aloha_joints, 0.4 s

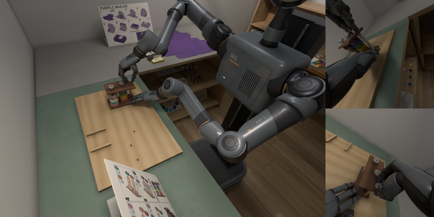R joints 96 106 -108 136 54 -56 79, 523 -323 141, 1 0 -100, 96 -27 1, 15, tips 15 28 123, 24 58 124, 6 61 125, -14 43 57. L joints 58 14 -77 101 25 -66 56, 447 -220 5, 4 -4 -100, -69 72 -6, 28, tips 58 -103 74, 33 -143 96, 6 -153 101, -22 -144 97. Torso joints 572. Base. Camera 707 388 660, -34 -62 -71, -90 44 5
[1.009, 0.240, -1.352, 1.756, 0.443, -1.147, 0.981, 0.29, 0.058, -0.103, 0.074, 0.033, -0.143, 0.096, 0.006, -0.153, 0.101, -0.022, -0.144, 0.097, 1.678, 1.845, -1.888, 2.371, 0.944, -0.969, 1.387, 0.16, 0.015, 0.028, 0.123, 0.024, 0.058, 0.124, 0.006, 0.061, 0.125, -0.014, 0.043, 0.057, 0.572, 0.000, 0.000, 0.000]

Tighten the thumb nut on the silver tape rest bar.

[1.021, 0.225, -1.351, 1.725, 0.512, -1.166, 0.955, 0.14, 0.059, -0.103, 0.074, 0.033, -0.144, 0.096, 0.004, -0.133, 0.118, -0.022, -0.144, 0.097, 1.676, 1.839, -1.885, 2.365, 0.947, -0.971, 1.386, 0.00, 0.024, 0.059, 0.111, 0.024, 0.043, 0.118, 0.006, 0.044, 0.116, -0.013, 0.043, 0.057, 0.571, 0.000, 0.000, -0.001]
